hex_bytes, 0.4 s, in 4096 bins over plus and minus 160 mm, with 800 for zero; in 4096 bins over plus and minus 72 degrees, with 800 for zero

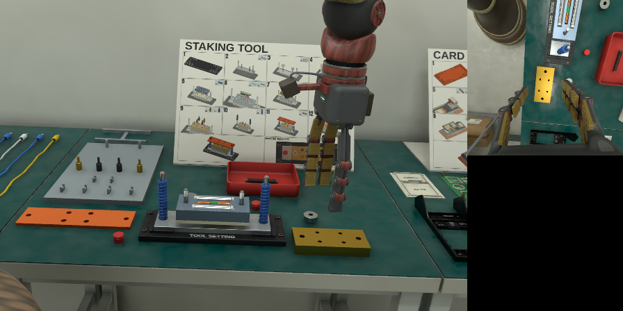R 164 335 674, -2 100 0, -15 0 99, 78. Camera 1246, 2 39 92, 100 -4 0

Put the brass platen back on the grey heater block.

74A7DDA207F77FC8D7685
